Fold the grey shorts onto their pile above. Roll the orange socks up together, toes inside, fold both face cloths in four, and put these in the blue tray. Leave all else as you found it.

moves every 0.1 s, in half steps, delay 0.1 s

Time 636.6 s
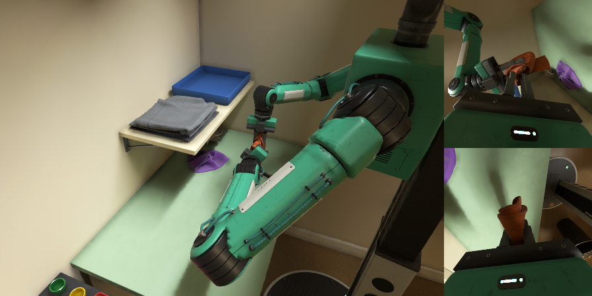C534 R543663499495598482596500473020e620622563 L539653486526519595443582499013e505622345

R506502517
R507502516
R507502516
R506502517
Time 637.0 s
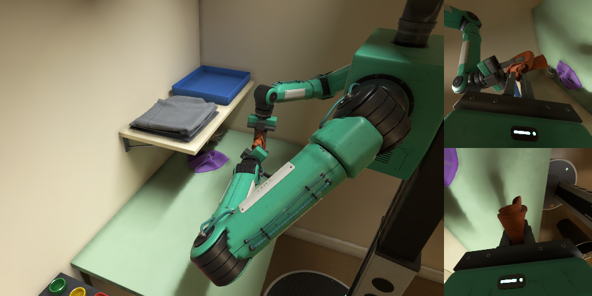C534 R544664503495598482596500473020e623621565 L539653486526519595443582499013e505622345

R506502517
R507502516
R507500511
R505500507
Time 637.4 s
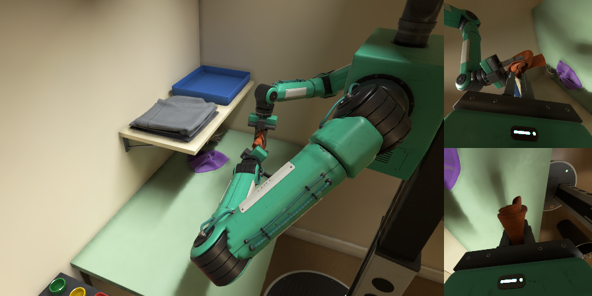C534 R545664507495598482596500473020e626620566 L539653486526519595443582499013e505622345

hold
hold
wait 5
R503498499
R509504505502506501500
